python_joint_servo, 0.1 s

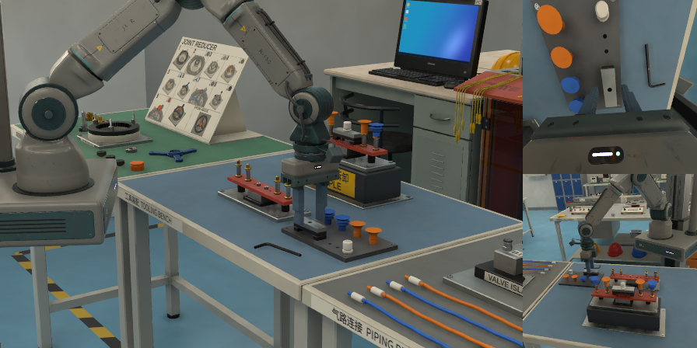R joints -9 45 -29 100 28 43 27, 577 -109 47, 0 -2 -100, -87 -49 1, 42. Torso joints 505. Base. Camera 357 -1750 591, 7 96 -27, 100 -8 0
arm.servo_j([-0.164, 0.779, -0.507, 1.742, 0.497, 0.752, 0.475])
arm.gripper.move(0.042)
torso.move(0.505)
base.move(0.000, 0.000, 0.000)

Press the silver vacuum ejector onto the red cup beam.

arm.servo_j([-0.156, 0.799, -0.494, 1.744, 0.509, 0.729, 0.467])
